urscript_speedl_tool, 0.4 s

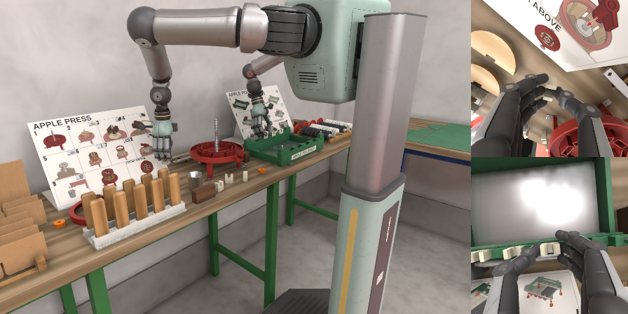R 141 415 1489, 22 93 -29, -73 -3 -68, 26, tips 0 -22 145, 23 18 146, 0 22 147, -23 20 146. L -273 403 1131, 0 100 -1, 17 1 99, 11, tips 0 14 145, 23 -11 146, 0 -14 147, -23 -10 146. Base. Camera 499, 0 34 94, 100 1 0

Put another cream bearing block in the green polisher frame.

speedl(in_tool([0.000, 0.000, -0.002, 0.00, 0.00, 0.00]), a=5) # right
rq_move(199) # right
set_thumb([0.000, -0.011, 0.002]) # right
set_index([0.000, 0.002, 0.000]) # right
set_middle([0.000, 0.019, 0.004]) # right
set_ring([0.000, 0.002, 0.000]) # right
speedl(in_tool([0.000, 0.000, 0.000, 0.00, 0.00, 0.00]), a=5) # left
rq_move(255) # left
set_thumb([0.000, 0.000, 0.000]) # left
set_index([0.000, -0.001, -0.002]) # left
set_middle([0.000, 0.000, 0.000]) # left
set_ring([0.000, 0.000, 0.000]) # left
set_base([0.000, 0.000, 0.000])
